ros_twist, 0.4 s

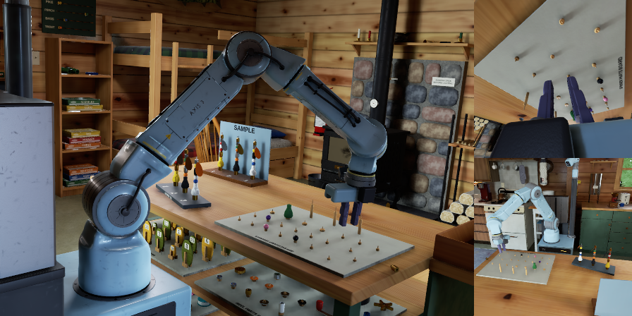R 542 -244 83, 3 10 -99, -94 34 1, 21. Base. Camera -427 -871 432, 67 72 -19, 74 -67 6

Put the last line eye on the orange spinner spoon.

twist: {linear: {x: 0.010, y: -0.230, z: -0.065}, angular: {x: -0.19, y: 0.06, z: -0.18}}
gripper: {position: 0.021}
cmd_vel: {linear: {x: 0.000, y: 0.000}, angular: {z: 0.000}}
